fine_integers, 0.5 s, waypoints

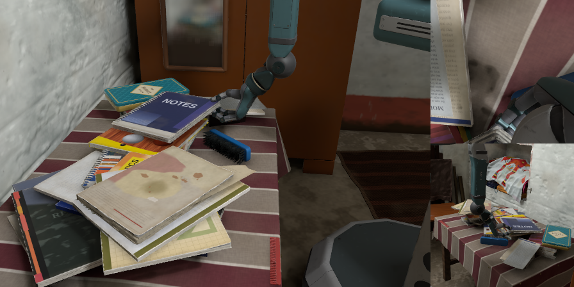R 532 283 662, 89 43 -16, -21 6 -98, 9, tips 13 34 124, 21 55 124, 4 59 125. Camera -323 965 1122, 69 -55 -47, -62 -78 0
53248,28312,66207,-14435,10522,-7095,851,1304,3395,12393,2061,5545,12445,375,5948,12458

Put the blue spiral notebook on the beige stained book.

52950,28139,71368,-10926,9424,-7433,0,2103,6730,10820,2002,4024,11820,441,4831,11980
